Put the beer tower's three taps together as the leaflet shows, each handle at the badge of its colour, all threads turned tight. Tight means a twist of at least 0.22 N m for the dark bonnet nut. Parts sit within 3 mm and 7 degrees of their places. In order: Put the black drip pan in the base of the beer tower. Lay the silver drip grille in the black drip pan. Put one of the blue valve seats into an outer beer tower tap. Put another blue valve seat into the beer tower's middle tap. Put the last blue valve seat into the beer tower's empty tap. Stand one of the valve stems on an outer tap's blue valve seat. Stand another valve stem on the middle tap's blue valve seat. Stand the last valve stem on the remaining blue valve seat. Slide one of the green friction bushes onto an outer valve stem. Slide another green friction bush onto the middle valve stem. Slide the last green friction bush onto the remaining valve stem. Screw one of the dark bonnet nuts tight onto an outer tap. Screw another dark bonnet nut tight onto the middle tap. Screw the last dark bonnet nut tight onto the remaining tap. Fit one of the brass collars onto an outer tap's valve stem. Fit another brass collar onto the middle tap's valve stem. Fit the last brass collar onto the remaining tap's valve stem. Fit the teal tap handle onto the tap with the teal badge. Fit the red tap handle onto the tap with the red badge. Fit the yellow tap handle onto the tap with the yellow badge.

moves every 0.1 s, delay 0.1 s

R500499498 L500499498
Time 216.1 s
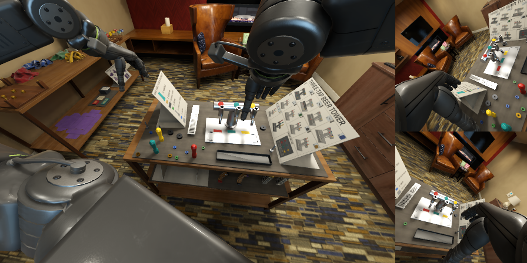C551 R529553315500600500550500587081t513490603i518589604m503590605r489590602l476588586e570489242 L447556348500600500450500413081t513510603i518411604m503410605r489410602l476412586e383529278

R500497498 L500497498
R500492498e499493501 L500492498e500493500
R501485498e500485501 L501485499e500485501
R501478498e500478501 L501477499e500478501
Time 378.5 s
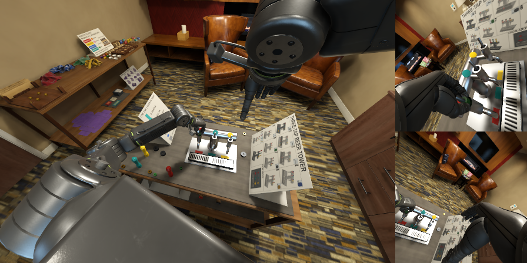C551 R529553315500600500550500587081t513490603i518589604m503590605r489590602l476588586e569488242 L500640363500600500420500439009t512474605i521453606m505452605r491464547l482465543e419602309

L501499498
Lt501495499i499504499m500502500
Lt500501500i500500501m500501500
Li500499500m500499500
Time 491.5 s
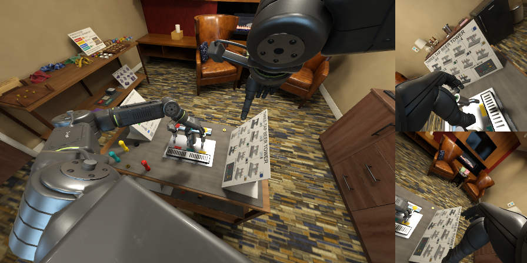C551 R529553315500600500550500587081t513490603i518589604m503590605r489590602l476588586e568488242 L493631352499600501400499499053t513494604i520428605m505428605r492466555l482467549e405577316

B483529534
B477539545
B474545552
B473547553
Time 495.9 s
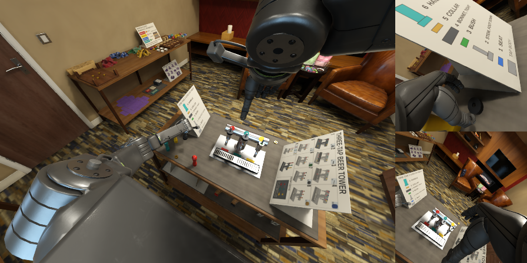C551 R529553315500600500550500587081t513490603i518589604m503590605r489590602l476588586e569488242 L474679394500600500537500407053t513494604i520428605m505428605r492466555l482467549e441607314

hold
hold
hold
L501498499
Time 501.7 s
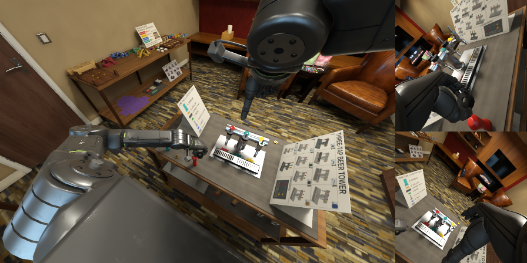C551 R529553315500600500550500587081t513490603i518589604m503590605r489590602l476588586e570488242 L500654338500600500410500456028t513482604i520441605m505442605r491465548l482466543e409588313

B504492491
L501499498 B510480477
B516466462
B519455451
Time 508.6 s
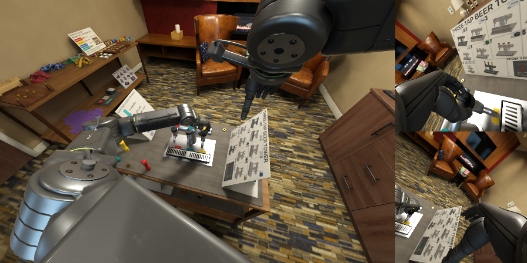C551 R529553315500600500550500587081t513490603i518589604m503590605r489590602l476588586e570488242 L505640364500600500420500440028t513482604i520441605m505442605r491465548l482466543e418587320

L500503499
L500504499500500501500
hold
L501500499
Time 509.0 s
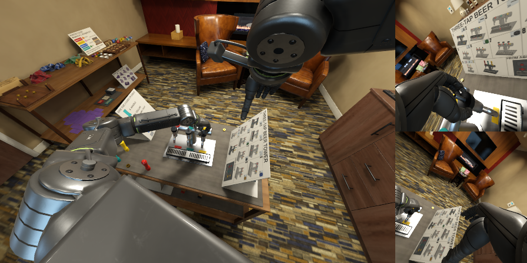C551 R529553315500600500550500587081t513490603i518589604m503590605r489590602l476588586e570488242 L505641364500600500420500440028t513482604i520441605m505442605r491465548l482466543e419588320

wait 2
Lm500505499r500499499
Lt501492499i500504500m500503500
Lt500499500i500501500m500501500r500501500
L501500499500500499500t500501500i500499500m500499500r500501500
L502500500t500501500i500498500m500498500
L503500501t500501500i500497500m500497500
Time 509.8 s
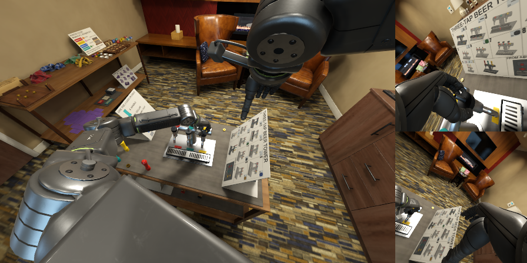C551 R529553315500600500550500587081t513490603i518589604m503590605r489590602l476588586e570488242 L505641364500600500420500440031t513485605i520441605m505442605r491465547l482465543e419588320

L506500502t500502500i500497500m500497500
L508501503t500506500i500492500m500491500r500500502l500501502
L509501504t500509499i500490500m500488500r500501503l500501503
L508501507t501507499r500499504
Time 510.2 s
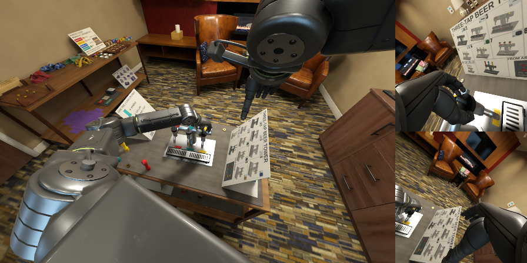C551 R529553315500600500550500587081t513490603i518589604m503590605r489590602l476588586e570488242 L507641365500600500420500440046t512493605i520434605m505435606r491465548l482466544e421589321

L505500510501500500500r500501505l501501504
L503499513i500498500
L505499513t500496500r500501503l500500503
L509499512t500493501r500500502
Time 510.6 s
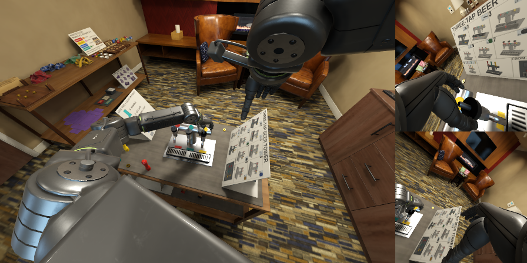C551 R529553315500600500550500587081t513490603i518589604m503590605r489590602l476588586e570488242 L509642370500600500420500440062t513502604i520428605m505428605r492466554l482467548e424589323

L514499509t501491501l500500501
L517499503t503490501
L517499496t506489501
L515499490t509491501
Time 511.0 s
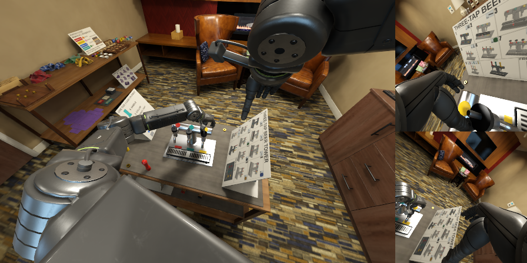C551 R529553315500600499550501587081t513490603i518589604m503590605r489590602l476588586e570488241 L513642372500600500420500440056t506497604i520428605m505428605r492466555l482467550e429590323

L510499485t511495501
L504500482t510501500
L498500482t508505500
L492501484t505508500
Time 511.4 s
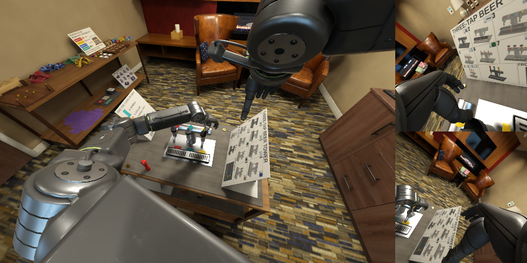C551 R529553315500600500550500587081t513490603i518589604m503590605r489590602l476588586e569488242 L515641369500600501420501440044t515484604i520428605m505428605r492466555l482467550e428591323

L487501489t502511500
L485501495t497511500
L484501501t495512500
L486500506t492510500
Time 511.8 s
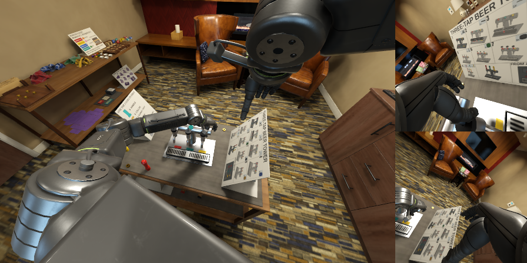C551 R529553315500600500550500587081t513490603i518589604m503590605r489590602l476588586e569488242 L512641366500600501420501440052t523492604i520428605m505428605r492466555l482467550e424590322

L489500511t490506500
L494500514t489501500
L500499515t488496500
L507499513t489492500
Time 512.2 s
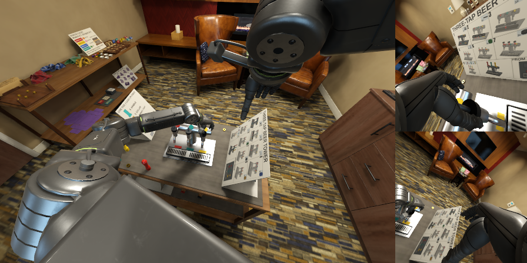C550 R529553315500600500550500587081t513490603i518589604m503590605r489590602l476588586e570489243 L509642370500600500420500439065t517505604i520428605m505428605r492466555l482467550e424590323

L514499509t493490500
L517499503t498490500
L516499496t502491501
L513499490t505493501
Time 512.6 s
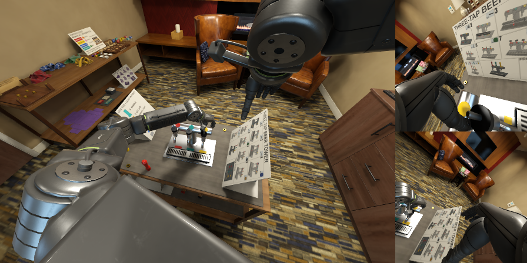C551 R529553315500600499550501587081t513490603i518589604m503590605r489590602l476588586e570488241 L513642372500600500420500440055t504495603i520428605m505428605r492466555l482467550e429590323

L509499485t508497501
L504499483t510501501
L499500482t510506501
L493501484t510510501
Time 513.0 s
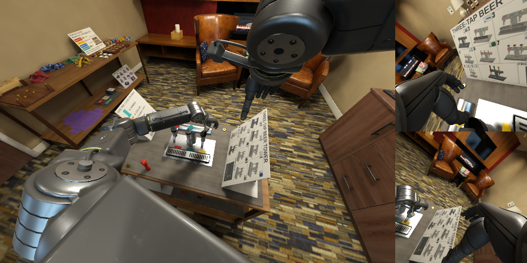C551 R529553315500600500550500587081t513490603i518589604m503590605r489590602l476588586e569488241 L516641369500600501420501440042t508483604i520428605m505428605r492466555l482467550e428591322

L487502487t507514501
L483501493t503516500
L482501500t498517500
L484501507t495514499
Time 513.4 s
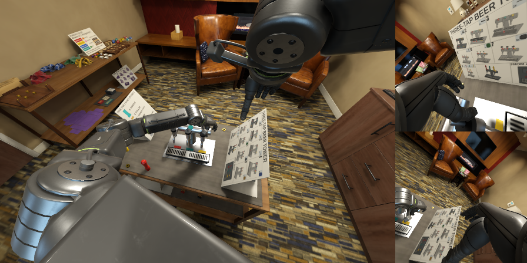C551 R528553315500600500550500587081t513490603i518589604m503590605r489590602l476588586e569488242 L512642366500600501420501440051t522492605i520428605m505428605r492466555l482467550e423591322

L489501512t495509499
L495500514t493503499
L502499513t492497500
L508499511t492493501e512498507
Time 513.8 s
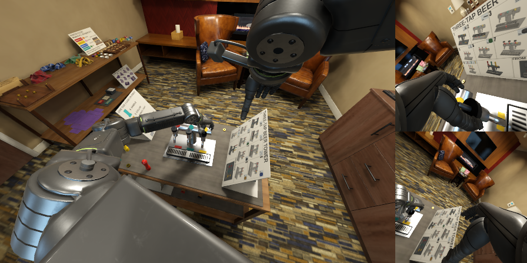C551 R529553315500600500550500587081t513490603i518589604m503590605r489590602l476588586e570488242 L509642370500600500420500440066t518506603i520428605m505428605r492466555l482467550e425590322

L513499508t493490501
L516499503t497489500
L517499496t502489500
L514499493t506491501
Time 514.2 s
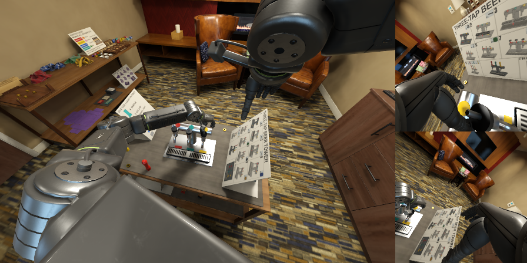C551 R529553315500600500550500587081t513490603i518589604m503590605r489590602l476588586e570488242 L513642373500600500420500440057t504498603i520428605m505428605r492466555l482467550e429590324

L509499493t508494501
Lt510498501
Lt510502501
Lt507505501
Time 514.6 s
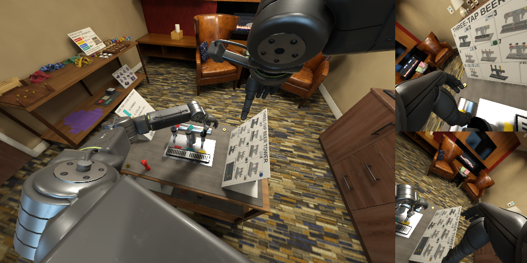C551 R529553315500600500550500587081t513490603i518589604m503590605r489590602l476588586e569488241 L515642371500600501420501440047t510487604i520428605m505428605r492466555l482467550e429590324

Lt506507501
L500501494t505508500
L502501489t504510500
L501501484t503511500
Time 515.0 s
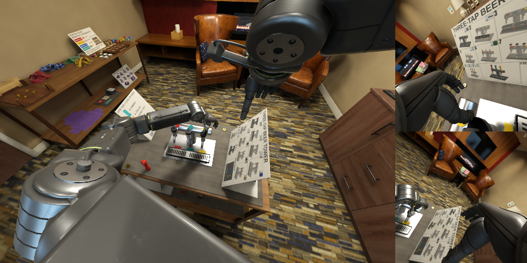C551 R529553315500600499550501587081t513490603i518589604m503590605r489590602l476588586e569488241 L515642371500600500420501440047t514487604i520428605m505428605r492466555l482467550e429591323

L497502482t502513500
L491502484t500514500
L486501488t497514499
L483501494t495513499
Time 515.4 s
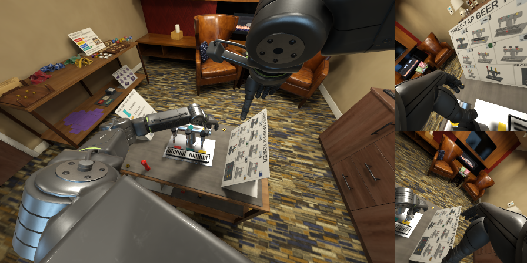C551 R528553315500600500550500587081t513490603i518589604m503590605r489590602l476588586e569488242 L514642366500600501420501440052t521493605i520428605m505428605r492466555l482467550e426591322

L483501501t493509499
L486501507t492504499
L491500511t492499499
L497499512t493496500
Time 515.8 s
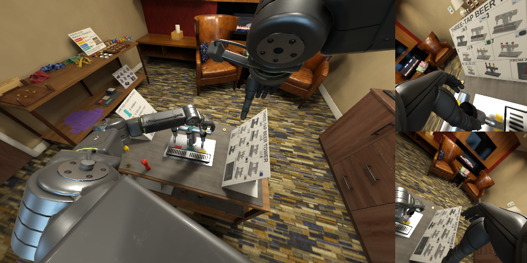C551 R529553315500600500550500587081t513490603i518589604m503590605r489590602l476588586e570488242 L510643367500600500420501440064t515504604i520428605m505428605r492466555l482467550e424590322

L503499512t495494500
L508499510t497492500
L512499507t501492500
L515499502t503492501
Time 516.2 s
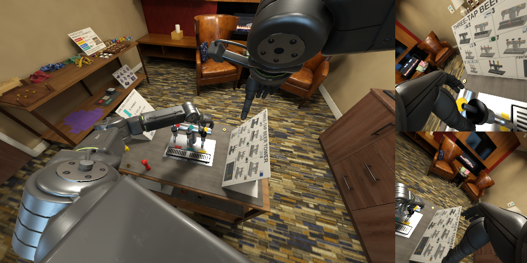C551 R529553315500600500550500587081t513490603i518589604m503590605r489590602l476588586e570488242 L510642372500600500420500440059t506499603i520428605m505428605r492466555l482467550e427590323

L516499496t506494501
L515499490t508495501
L511499485t510496501
L506500482t511500501
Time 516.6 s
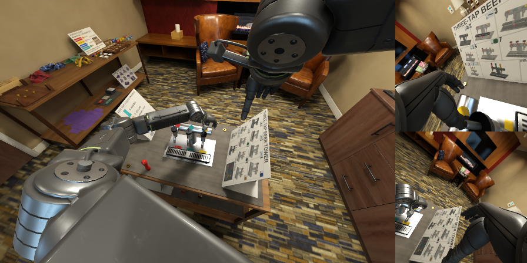C551 R529553315500600499550500587081t513490603i518589604m503590605r489590602l476588586e570488241 L515642371500600500420500440049t506489603i520428605m505428605r492466555l482467550e430591323

L499500480t511505501
L493501482t508509501
L487501487t504512500
L483501493t500513500
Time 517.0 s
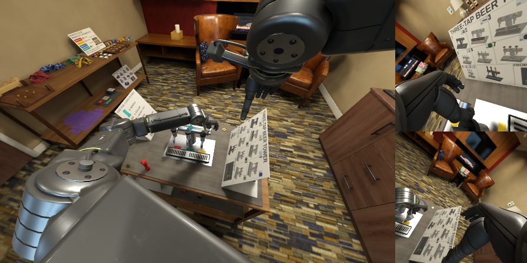C551 R528553315500600500550500587081t513490603i518589604m503590605r489590602l476588586e569488242 L514642366500600501420501440046t519487605i520428605m505428605r492466555l482467550e426591322

L480501498t497511500
L480500499t495508500
L481497496t494504500
L486496492t494499500
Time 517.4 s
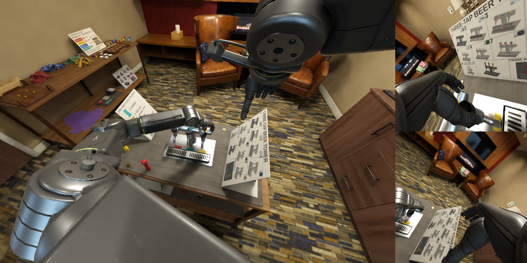C551 R529553315500600500550500587081t513490603i518589604m503590605r489590602l476588586e570488242 L508642365500600501420501440059t518499605i520428605m505428605r492466555l482467550e421589320

Lt496495500
Lt497494500
hold
hold
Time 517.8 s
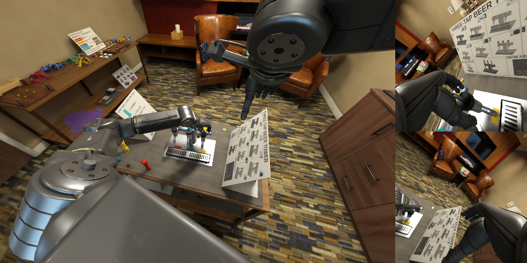C551 R529553315500600500550500587081t513490603i518589604m503590605r489590602l476588586e570488242 L505642364500600501420501440055t513495605i520428605m505428605r492466555l482467550e418588320

hold
hold
L500499498t500498500i500502500m500502500
Lt500495500i500505500m500505500
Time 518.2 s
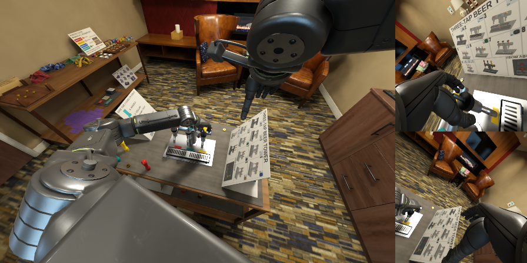C551 R529553315500600500550500587081t513490603i518589604m503590605r489590602l476588586e570488242 L505642364500600500420501440053t512494604i520428605m505428605r492466555l482467550e418588320

hold
Lt500495500i500505500m500505500
Lt500496500i500505500m500505500
Lt500496500i500505500m500505500
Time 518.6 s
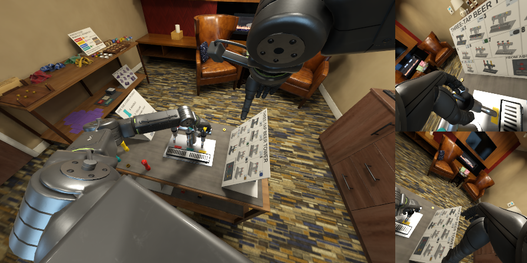C551 R529553315500600500550500587081t513490603i518589604m503590605r489590602l476588586e570488242 L505642364500600500420500440041t513488605i520434605m505434605r492466555l482467550e418588320

Lt500496500i500505500m500505500
Lt500496500i500505500m500505500
Lt500496500i500505500m500505500
Lt500496500i500505500m500505500
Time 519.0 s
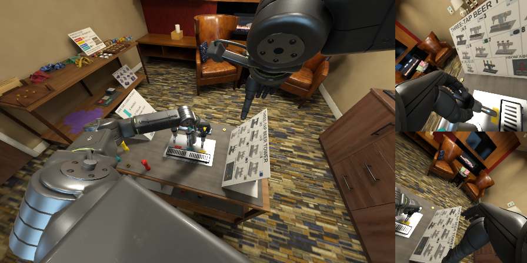C551 R529553315500600500550500587081t513490603i518589604m503590605r489590602l476588586e570488242 L505642364500600500420501440031t513484605i520441606m505441606r492466555l482467550e418588320

Lt500499500i500501500m500501500
Lt501488498i499506499m500505498r500500499
Lt502475492i498512496m500511495r500500498l501500498
Lt504466487i498517494m500516493r500500497
L500499498500501500500l501500498
L500498498500506500500t504473491i498515496m500514495r500500498l501500498
L500498498500512500500t503477493i497514496m499512496r500500498
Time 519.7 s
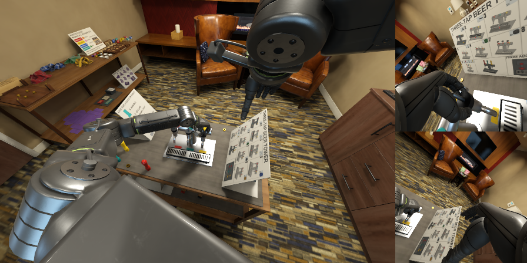C551 R529553315500600500550500587081t513490603i518589604m503590605r489590602l476588586e570488242 L505642364500600500420500441027t512481604i521442605m505442605r492466553l483467548e418588320

L500498498500517500500r500500498l500500498
L500498498500518500500r500500498l500500498
L500498498500518500500
L500498498500517500500t502473491i499516495m500513495r500500498l500499498
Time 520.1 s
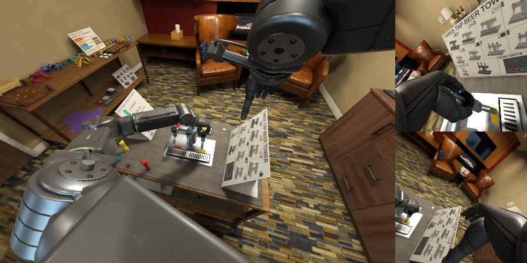C551 R529553315500600500550500587081t513490603i518589604m503590605r489590602l476588586e569488242 L505642363500600500409500458027t513481604i519441605m504442605r492467550l482467545e418586321

L500498498500517500500t501477493i499515496m500512496r500499498
L500498497500517500500t501474491i498516495m500513495
L500498497500518500500t502470489i498518494m500515494l500499499
L500498498500519500500t502468487i498520494m500517493r500499499
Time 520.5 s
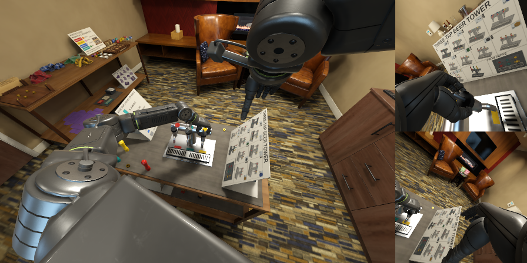C551 R529553315500600500550500587081t513490603i518589604m503590605r489590602l476588586e569488241 L505642363500600500402500478027t513481604i520441605m504442605r492466548l482466544e420585322

L500498498500519500500
L500498498500520500500
L500498497500521500500r499499499e513499507
L500498497500521501500t503470489i497518494m501515494l500499500
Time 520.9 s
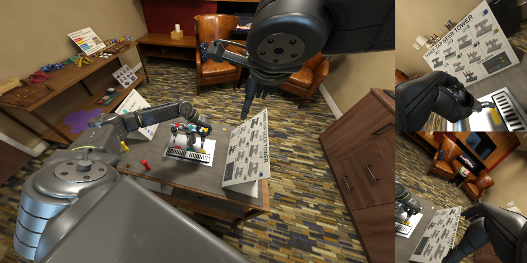C551 R529553315500600500550500587081t513490603i518589604m503590605r489590602l476588586e569488241 L505642363501600500400501503026t512481604i521442606m504443605r492465547l482465543e423586323

L499498498500521501500t503476492i497515495m501513495
L499498498500521500500t503472490i497517494m501515494r500499500
L499498498500522500500t503475492i498515495m500513495
L499498497500521500500t503472490i498517495m500515494
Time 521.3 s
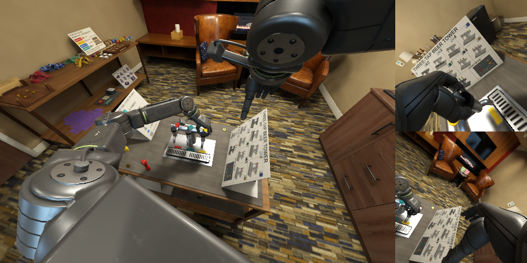C551 R529553315500600500550500587081t513490603i518589604m503590605r489590602l476588586e569488241 L505642363501600499404501529027t512481604i520442606m505442605r491464547l482464543e428586325

L499498498501518501500t503469488i498519494m499516493
L499498498501514501500t504467487m500517492
Lt504468487i497519493
hold
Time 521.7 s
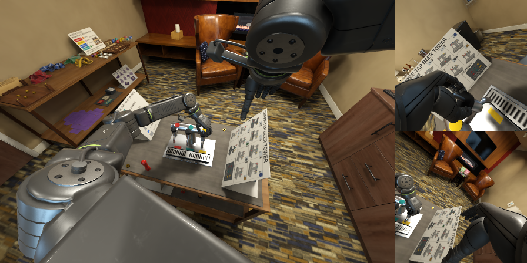C551 R528553315500600500550500587081t513490603i518589604m503590605r489590602l476588586e569488241 L505642363500600500413500549026t512481604i521442606m505442605r491464547l482464543e433586327

hold
L500499498500500500500
hold
hold
hold
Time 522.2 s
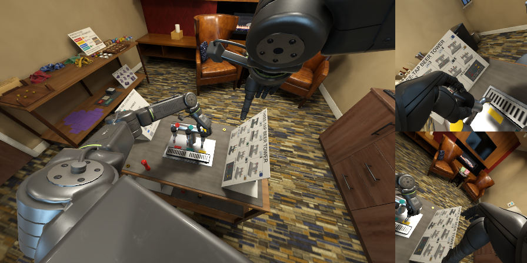C551 R528553315500600500550500587081t513490603i518589604m503590605r489590602l476588586e569488241 L505642363501600500413501550026t512481604i521442605m506442605r491464547l482464543e433587327

Lt505471490i497517495m498515494
L499498498t502486497i499508498m499507498
L498498498t499500500i501500500m501500500
Lt500501500i500499500m501499500e500496502
Lt500501500i500499500m501499500
Lt500502500i500498500m500499500
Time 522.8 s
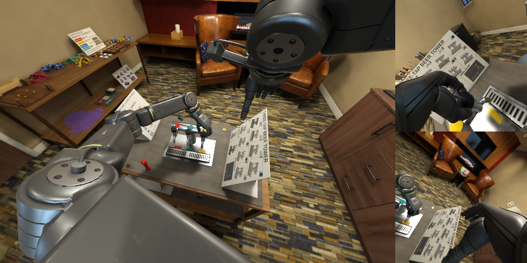C551 R529553315500600500550500587081t513490603i518589604m503590605r489590602l476588586e569488242 L505642363500600500413501550031t511483605i521440606m506440606r491464547l482464543e433586327

Lt500504499i500497499m500497499
Lt501508500i499491500m500491499r500502502l500502502
Lt501510500i499488500m500486499r500501503l500501502
Lt501507500i499492500m499491500r500502506l500501503
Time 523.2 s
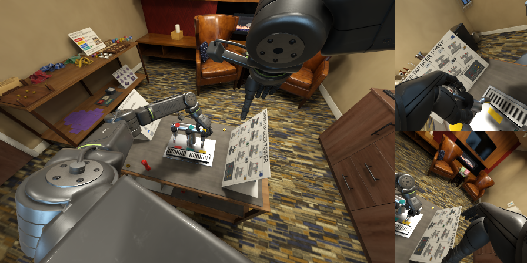C551 R529553315500600500550500587081t513490603i518589604m503590605r489590602l476588586e569488242 L505642363500600500413500550043t512489604i521433606m506433605r491465548l482466544e433585328

hold
Lm499501500r500500503l501502503
Lm500501500r500500502l501502503
Lr500500502l501501503
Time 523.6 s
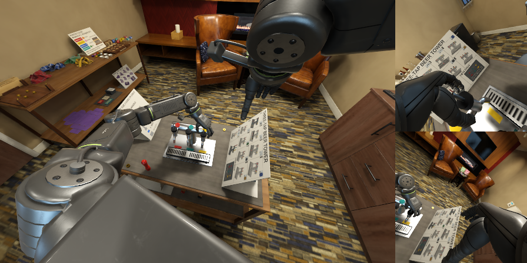C551 R529553315500600500550500587081t513490603i518589604m503590605r489590602l476588586e569488242 L505642363500600500413500550054t513494604i520428605m505427605r492466553l482467547e433585328

hold
L500498498
Le501496502
L501499499500490501500
L501499499500477501500
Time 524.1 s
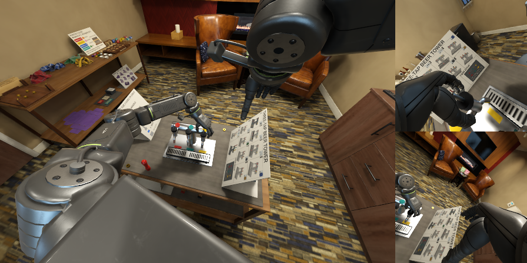C551 R529553315500600500550500587081t513490603i518589604m503590605r489590602l476588586e569488242 L505642363500600500413500549054t513494604i520428605m505427605r492466555l482468550e432585328

L501499499501466500500
L500499498501461500500
L500499498501460499500
L500499498500461499500
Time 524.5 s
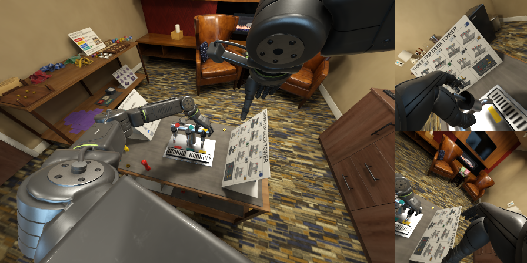C551 R529553315500600500550500587081t513490603i518589604m503590605r489590602l476588586e569488242 L505642364499600500401499510054t513494604i520428605m505428605r492466555l482468550e423584325

L501498498500461499500
L501499498500461499500
L501498498501470499500
hold
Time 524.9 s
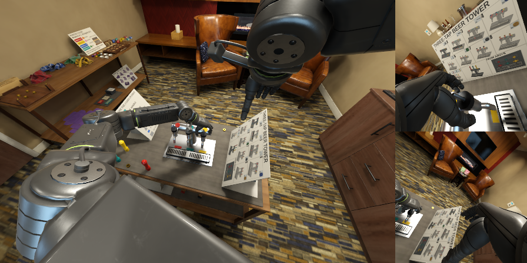C551 R529553315500600500550500587081t513490603i518589604m503590605r489590602l476588586e570488242 L505642364499600500407499462054t513494604i520428605m505428605r492466555l482468550e418583322

hold
L501499499500499500500
hold
Lt500498500i500501500m500501500
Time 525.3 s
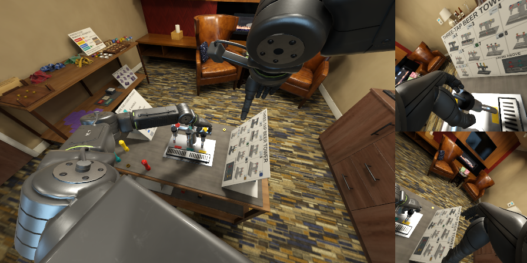C551 R529553315500600500550500587081t513490603i518589604m503590605r489590602l476588586e570488242 L505641364500600500411500454054t513494604i520428605m505428605r492466555l482468550e418583322

Lt500494500i500505500m500505500
L500499498
Lt500494500i500505500m500505500
Lt500495500i500505500m500505500
